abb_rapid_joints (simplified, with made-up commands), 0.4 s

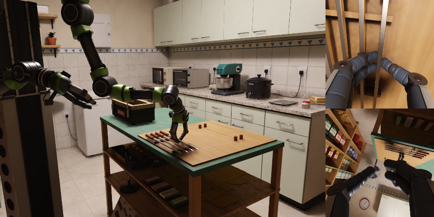R joints -11 -29 141 1 -35 -133, 439 -82 288, 53 60 -60, -84 41 -34, 15, tips 0 -17 145, 12 16 146, -12 16 147. L joints 14 14 76 -27 -69 -126, 559 373 32, -5 -10 -99, 46 88 -11, 1, tips 0 8 144, 12 -9 146, -12 -9 146. Torso joints 792. Base. Camera 1097 -708 440, -49 85 -20, 87 50 -2
T_ROB_R: MoveAbsJ [-10.8,-29.3,140.8,0.9,-35.2,-132.8], v10, fine, tool0;
T_ROB_R: g_MoveTo 15.3;
T_ROB_R: Set_thumb [0.0,-16.7,145.0];
T_ROB_R: Set_index [11.5,15.8,146.4];
T_ROB_R: Set_middle [-11.5,15.7,146.8];
T_ROB_L: MoveAbsJ [13.7,13.9,76.4,-26.5,-68.5,-126.3], v10, fine, tool0;
T_ROB_L: g_MoveTo 0.5;
T_ROB_L: Set_thumb [0.0,8.5,144.1];
T_ROB_L: Set_index [11.5,-9.0,146.4];
T_ROB_L: Set_middle [-11.5,-9.2,146.2];
Set_torso [791.6];
Set_base [0.0,0.0,0.0];

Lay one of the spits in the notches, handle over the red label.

T_ROB_R: MoveAbsJ [-10.8,-29.4,140.8,1.0,-35.2,-132.8], v10, fine, tool0;
T_ROB_R: g_MoveTo 15.8;
T_ROB_R: Set_thumb [0.0,-16.8,144.9];
T_ROB_R: Set_index [11.5,15.4,146.3];
T_ROB_R: Set_middle [-11.5,15.6,146.9];
T_ROB_L: MoveAbsJ [13.6,13.5,83.4,-25.6,-74.5,-129.3], v80, fine, tool0;
T_ROB_L: g_MoveTo 0.0;
T_ROB_L: Set_thumb [0.0,-15.8,129.3];
T_ROB_L: Set_index [11.5,12.9,135.4];
T_ROB_L: Set_middle [-11.5,11.6,135.5];
